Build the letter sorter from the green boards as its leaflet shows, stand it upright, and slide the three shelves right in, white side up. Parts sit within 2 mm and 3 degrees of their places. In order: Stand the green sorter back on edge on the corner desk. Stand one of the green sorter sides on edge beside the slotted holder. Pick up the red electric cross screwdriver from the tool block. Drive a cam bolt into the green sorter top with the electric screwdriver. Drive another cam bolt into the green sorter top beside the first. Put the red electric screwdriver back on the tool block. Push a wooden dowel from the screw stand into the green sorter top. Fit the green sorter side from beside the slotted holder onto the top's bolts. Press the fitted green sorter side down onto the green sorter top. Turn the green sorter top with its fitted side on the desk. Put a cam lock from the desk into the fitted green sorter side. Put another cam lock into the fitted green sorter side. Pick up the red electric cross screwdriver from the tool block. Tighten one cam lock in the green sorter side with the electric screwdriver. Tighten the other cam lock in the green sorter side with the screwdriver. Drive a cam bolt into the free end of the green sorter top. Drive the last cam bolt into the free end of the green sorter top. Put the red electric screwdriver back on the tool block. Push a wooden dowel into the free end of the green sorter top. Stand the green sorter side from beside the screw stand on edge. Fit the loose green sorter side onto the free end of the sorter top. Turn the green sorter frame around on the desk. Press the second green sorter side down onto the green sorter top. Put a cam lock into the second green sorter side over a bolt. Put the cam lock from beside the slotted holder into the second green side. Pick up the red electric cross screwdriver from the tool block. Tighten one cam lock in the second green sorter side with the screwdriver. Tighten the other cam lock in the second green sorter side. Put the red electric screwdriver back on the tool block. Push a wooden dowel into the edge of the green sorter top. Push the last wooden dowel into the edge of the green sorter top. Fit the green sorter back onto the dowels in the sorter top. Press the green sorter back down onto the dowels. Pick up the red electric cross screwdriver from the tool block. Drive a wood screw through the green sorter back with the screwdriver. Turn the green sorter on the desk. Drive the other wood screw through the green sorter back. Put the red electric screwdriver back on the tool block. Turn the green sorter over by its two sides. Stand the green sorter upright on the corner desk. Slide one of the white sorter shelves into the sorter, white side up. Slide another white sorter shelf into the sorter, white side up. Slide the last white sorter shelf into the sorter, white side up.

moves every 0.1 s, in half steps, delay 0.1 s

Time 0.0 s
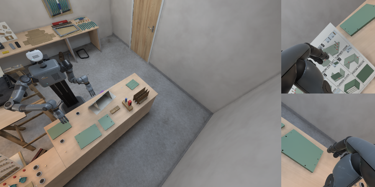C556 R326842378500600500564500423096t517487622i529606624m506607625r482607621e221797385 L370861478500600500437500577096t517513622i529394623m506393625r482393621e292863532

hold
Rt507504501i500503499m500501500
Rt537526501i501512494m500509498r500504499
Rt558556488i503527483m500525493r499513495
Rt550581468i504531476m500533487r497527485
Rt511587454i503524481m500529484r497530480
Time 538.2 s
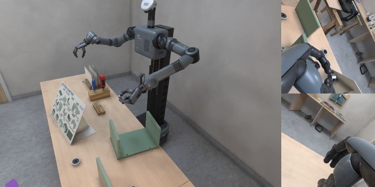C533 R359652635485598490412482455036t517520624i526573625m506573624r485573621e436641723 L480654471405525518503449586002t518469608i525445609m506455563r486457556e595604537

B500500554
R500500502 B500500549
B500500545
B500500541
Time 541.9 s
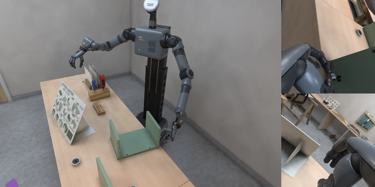C533 R372652584489598486430482431036t517520624i526573625m506573624r485573621e419641690 L540728464404525488477449583002t518469608i525445609m506455563r486457556e594655564

hold
hold
hold
L496498496500508504500
L491498495501516506500
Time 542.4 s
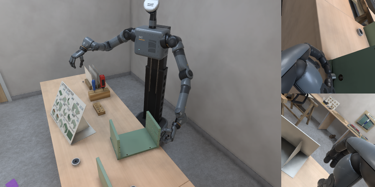C533 R372652584489598486430482431036t517520624i526573625m506573624r485573621e419641690 L540729463404525488476449583002t518469608i525445609m506455563r486457556e594655564

L483500494501514506500
L483500494
L488498497500502500500
hold
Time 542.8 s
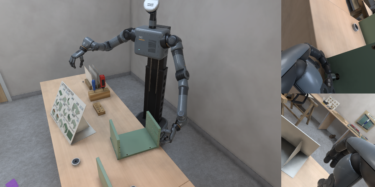C533 R372652584489598486430482431036t517520624i526573625m506573624r485573621e419641690 L537728462402521496485448584002t518469608i525445609m506455563r486457556e585654558

hold
L502500500
hold
L498502496
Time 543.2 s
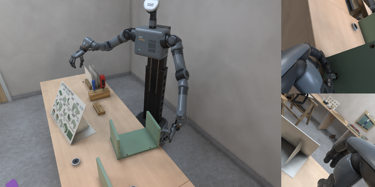C533 R372652584489598486430482431036t517520624i526573625m506573624r485573621e419641690 L537728462402522496485448584002t518469608i525445609m506455563r486457556e585654558

L494504497
L492502497
L496500496
L496500496
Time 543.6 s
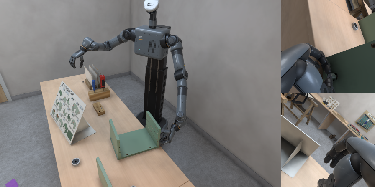C533 R372652584489598486430482431036t517520624i526573625m506573624r485573621e419641690 L536729462402521496485448584002t518469608i525445609m506455563r486457556e582652556

L494500499
L494500499
L496500498
L496500498
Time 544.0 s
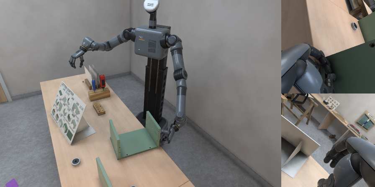C533 R372652584489598486430482431036t517520624i526573625m506573624r485573621e419641690 L535729461402522496485448584002t518469608i525445609m506455563r486457556e580652555

L496500498
L498500498
L498500498
hold
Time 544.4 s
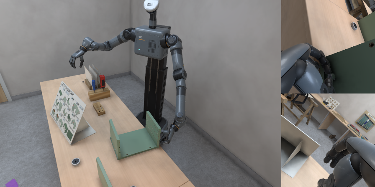C533 R372652584489598486430482431036t517520624i526573625m506573624r485573621e419641690 L534729461402522496485448584002t518469608i525445609m506455563r486457556e579651554

hold
L502498496500496500500
L500498498500492500500t501490496i500507496e530512517
L500498500500492500500e535512520
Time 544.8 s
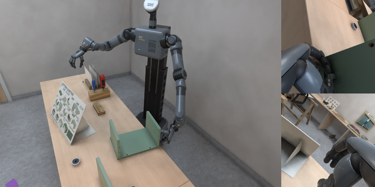C533 R372652584489598486430482431036t517520624i526573625m506573624r485573621e419641690 L534729460403522494484448584002t517469608i525445609m506455563r486457556e583653556

L498498504500492500500e526512519
L498498502e516506512
hold
L496498498
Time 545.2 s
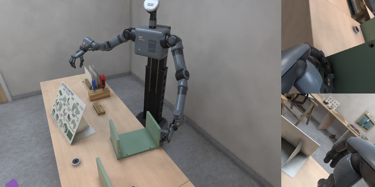C533 R372652584489598486430482431036t517520624i526573625m506573624r485573621e419640690 L534728461403522490480448583002t517468608i525444609m506455563r486457556e586654559

hold
hold
L496500500
hold
L496500498
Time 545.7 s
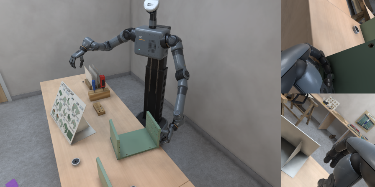C533 R372652584489598486430482431036t517520624i526573625m506573624r485573621e419641690 L534728461403522490480448583002t517468608i525444609m506455563r486457556e586654558

hold
hold
hold
L498498500500494500500
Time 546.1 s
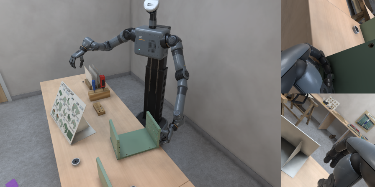C533 R372652584489598486430482431036t517520624i526573625m506573624r485573621e419641690 L534728460403522490480448583002t517468608i525444609m506455563r486457556e585654558

L498498502500488500500
L500498502500486500500
L498500502500488500500
L498500500500492500500
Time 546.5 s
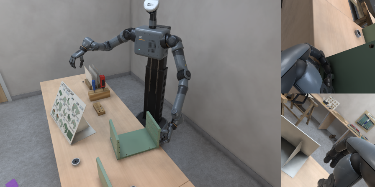C533 R372652584489598486430482431036t517520624i526573625m506573624r485573621e419641690 L533728460404522481472448581002t516468608i525444610m506455563r486457556e590655561

L496500500
R500500498 L498500500i499509494
L498500498
R498500502 L496500498
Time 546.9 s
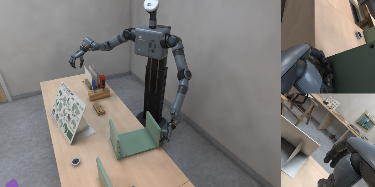C533 R372652584489598486430482431036t517520624i526573625m506573624r485573621e419641690 L533728460404522480471448580002t516468608i525444610m506455563r486457556e591655562

L496500498
hold
hold
L498500498500510500500
L498500498500520500500
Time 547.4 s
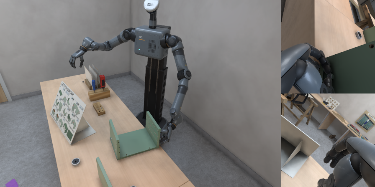C533 R372652584489598486430482431036t517520624i526573625m506573624r485573621e419641690 L533728460404522481472448581002t516468608i525444610m506455563r486457556e589655561

L498500498500518500500
L498500500500514500500
L506490485496510498500e460482472
L512486480496508496500e448476466
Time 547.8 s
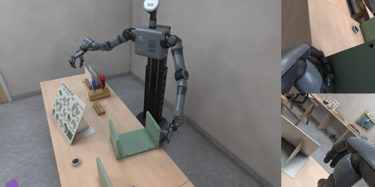C533 R372652584489598486430482431036t517520624i526573625m506573624r485573621e419641690 L533728460403522493482448584002t517468609i525445609m506455563r486457556e581652555

R500500500 L495498505502510500500e446476470
L482508522504508504500e471500497
R502500502 L488504516502504502500e494520517
L497502506
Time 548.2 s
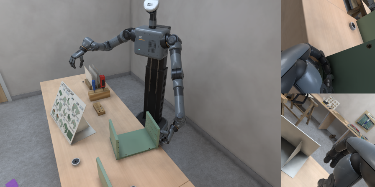C533 R372652584489598486430482431036t517520624i526573625m506573624r485573621e419641690 L533728460402521498487448585002t516468609i525445608m506455563r486457556e574650553

R498500502 L496502500
R498500500
L496502500
Lt504490495i500507497
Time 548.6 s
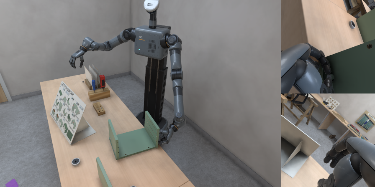C533 R372652584489598486430482431036t517520624i526573625m506573624r485573621e419641690 L532728460402521498487448584002t516469609i525445608m506455563r486457556e574651554

hold
hold
L502502500e497488488
L504502502e496478480
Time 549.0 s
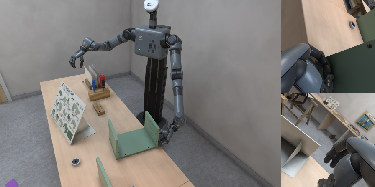C533 R372652584489598486430482431036t517520624i526573625m506573624r485573621e419641690 L532728460402521498487448585002t517469609i525445608m506455563r486457556e574652554

L508504503e502494496
L512502503t503491495i500506497e510516515
R502500500 L512502503t502492496i500505498e512520517
Lt502491495e507510509
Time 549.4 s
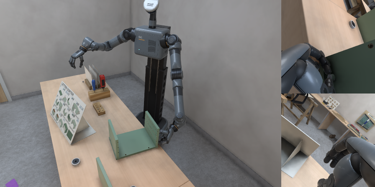C533 R372652585489598486430482431036t517520624i526573625m506573624r485573621e419641691 L533728461402521499487448585002t518469609i525445609m506455563r486457556e574651553

R502498498 L504500500
L502500500t501495497i500503498
L502500500500498500500i500504497m500501501r500501501
L504502500500488498500m500501502
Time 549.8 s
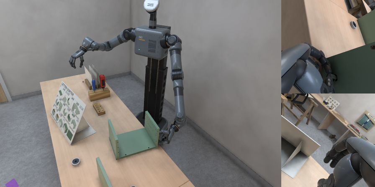C533 R372652584489598486430482431036t517520624i526573625m506573624r485573621e419641690 L534728461402521498487448584002t518468608i525444610m506455563r486457556e575652554

R500500502 L502504504500480500500r500501502
L497498508500478502500
L492496503498486502500
R498500502 L490500499t501495498i500505497
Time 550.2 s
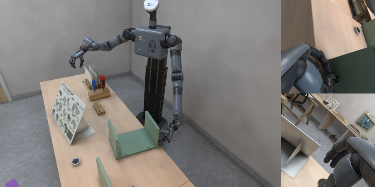C533 R372652584489598486430482431036t517520624i526573625m506573624r485573621e419641690 L535729461403522487477448582001t518468608i525444610m506456565r487458558e578662566

L492500497t501496498r500500499
L494500499
L494500499t501495498
L494500497
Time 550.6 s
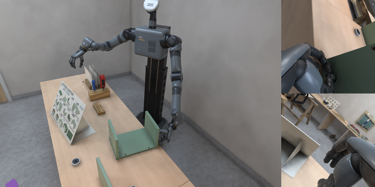C533 R372652584489598486430482431036t517520624i526573625m506573624r485573621e419641690 L533729461403521485476448582002t518469608i525445609m506456565r487458558e578663567

L494500497t501493498m500500499
Lt501492497i499505498
L494500499i499506497m500499499r500499499
L494500499t501491496m500499499
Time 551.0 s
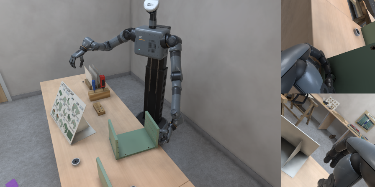C533 R372652585489598486430482431036t517520624i526573625m506573624r485573621e419641690 L533728460403521485476448582002t518469608i525445609m506456565r487458557e577662567

Lt502490495i500507496
Lt502490496
hold
hold
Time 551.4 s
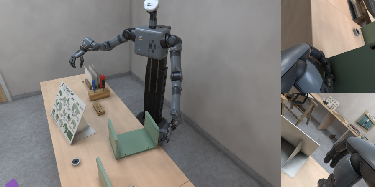C533 R372652585489598486430482431036t517520624i526573625m506573624r485573621e419641690 L532728460403521485476448582002t517469608i525445609m506455564r486457557e577662567

L500502500
L504502502
L508500503
L510500503t502493497i500505498
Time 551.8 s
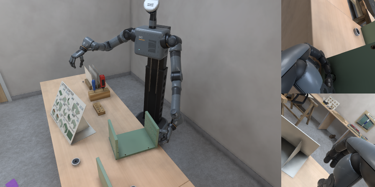C533 R372652585489598486430482431036t517520624i526573625m506573624r485573621e419641691 L532729460403521485476448582002t517468608i525445609m506455564r486457557e578662567

R502500500 L508500503t501495498i500503499
R502500498 Lt501495497m500501501r500501501
Li500504498
L500500500m500501502
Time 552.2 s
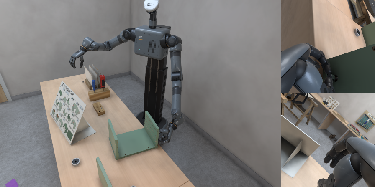C533 R372652584489598486430482431036t517520624i526573625m506573624r485573621e419641690 L534729461403521485476448582002t518468608i525444610m506455564r486458557e578663567

L500500500502496500500
L500498504502484498500
L499492506500474498500
L496490504498480502500t501495498r500500501
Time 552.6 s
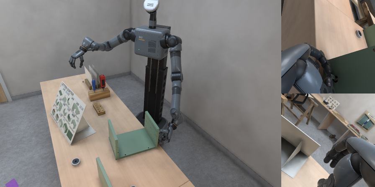C533 R372652584489598486430482431036t517520624i526573625m506573624r485573621e419641690 L534729461405522478469448579001t518468608i525444610m506456566r487458557e579666574

L492494499498492502500t501494498i499506497m500499499
R498500500 L490500497t501495498i500505497r500499500
R500500500 L492502497
L496500496
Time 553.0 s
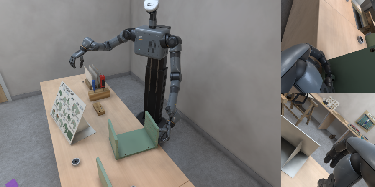C533 R372652584489598486430482431036t517520624i526573625m506573624r485573621e419641690 L533727461406521472465448578002t517468608i525444610m506455565r487458558e578667576

L496498498m500501501r500501500
L498500500r500501501
L496504500
L496504498
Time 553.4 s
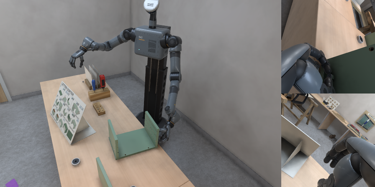C533 R372652584489598486430482431036t517520624i526573625m506573624r485573621e419641690 L532727461406521472465448578001t517468608i525444610m506456566r487458558e577667575

hold
hold
L500502500
hold
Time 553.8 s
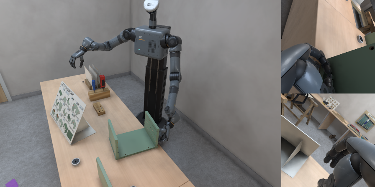C533 R372652584489598486430482431036t517520624i526573625m506573624r485573621e419641690 L531728460407521472465448578001t518468608i525444610m506456566r487458559e577667574

L498502500
hold
L498502500
Lt501494498i500506497m500499499r500500499
L496502498m500499498
Lt501493497i499507496r500499498
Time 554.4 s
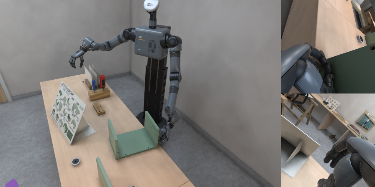C533 R372652584489598486430482431036t517520624i526573625m506573624r485573621e419641690 L531728460407521472465448578002t518468608i525444610m506455565r487458558e577667574

Lt501492497i499508495
L496502498t501491497
hold
L494502499
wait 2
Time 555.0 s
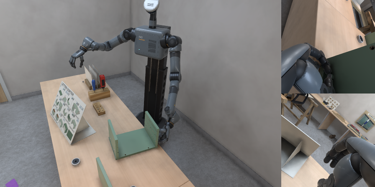C533 R372652585489598486430482431036t517520624i526573625m506573624r485573621e419641690 L531728460407521472465448578002t517468608i525444609m506455564r486457557e576667574

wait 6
L496504500
hold
L494502499
hold
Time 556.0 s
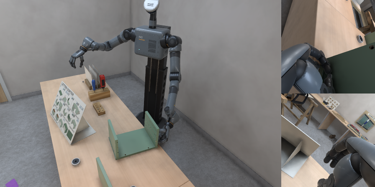C533 R372652585489598486430482431036t517520624i526573625m506573624r485573621e419641690 L530728460407521471465448578002t517468608i525445609m506455564r486457557e576666574

hold
L494502499
L492502499
hold
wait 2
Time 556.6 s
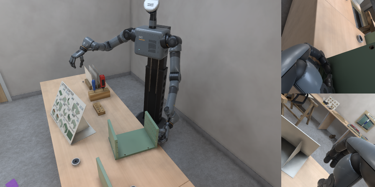C533 R372652584489598486430482431036t517520624i526573625m506573624r485573621e419641690 L530728460406521472465448578002t517468608i525444609m506455564r486457557e576666573

L500500500
hold
hold
hold
L500500500
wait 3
Lt501494497i499506496
Lt500498499i500502499
Lt500501500i500499500
Lt500502500i500498500
Lt500503500i500497500
Lt500504500i501493500m500501502r500501502
Lt500508500i501490500m500501505r500501505
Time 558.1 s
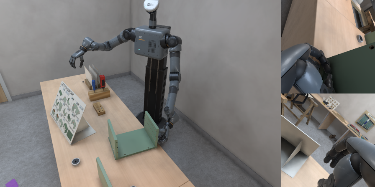C533 R372652584489598486430482431036t517520624i526573625m506573624r485573621e419641690 L530728460406521472465448578006t517471608i525441609m506455564r486457557e576666574

Lt500505500m500500506r500502506
Lt500502500m500500506r500502506
Lt500499500m500500506r500501505
hold
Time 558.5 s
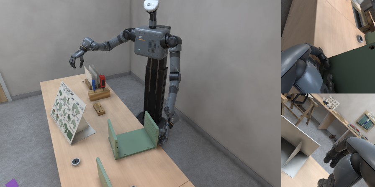C533 R372652584489598486430482431036t517520624i526573625m506573624r485573621e419641690 L530728460406521472465448578014t517475608i526433609m506456572r487460564e576666574

Lr500500502
Lm500500501
hold
L502500502
L509502505
L513502511
